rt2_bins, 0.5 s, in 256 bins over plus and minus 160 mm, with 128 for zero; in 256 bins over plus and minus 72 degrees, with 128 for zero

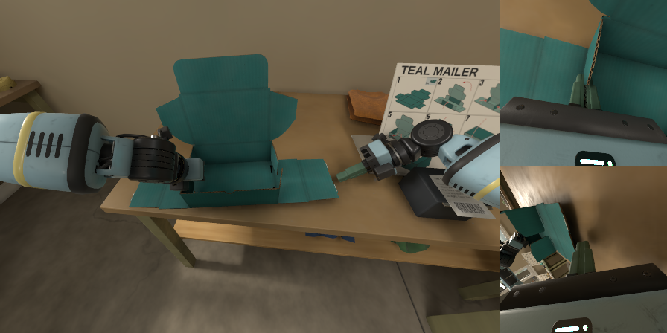R 559 -263 25, -3 76 -65, 3 -65 -76, 0. L 559 163 28, 53 -3 -85, 3 -100 6, 2. Base. Head 0 48. Camera 226 0 437, 67 0 -74, 0 -100 0

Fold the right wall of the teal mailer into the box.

0 128 142 128 128 128 128 255 128 130 128 122 128 128 248 128 128 128 128 128
